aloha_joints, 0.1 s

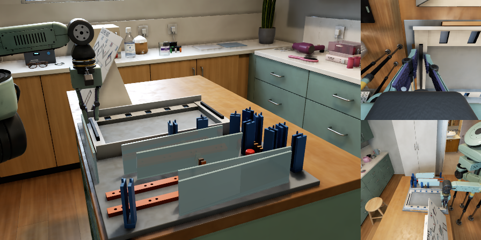R joints -100 105 78 118 71 94 90, 546 256 60, -1 0 -100, 94 -34 -1, 17. Torso joints 617. Base. Camera 149 -623 405, 60 71 -37, 75 -66 -3
[-1.747, 1.830, 1.363, 2.059, 1.242, 1.635, 1.571, 0.14, 0.617, 0.000, 0.000, 0.000]

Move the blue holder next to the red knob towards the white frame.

[-1.733, 1.876, 1.290, 2.016, 1.171, 1.689, 1.579, 0.24, 0.617, 0.000, 0.000, 0.000]
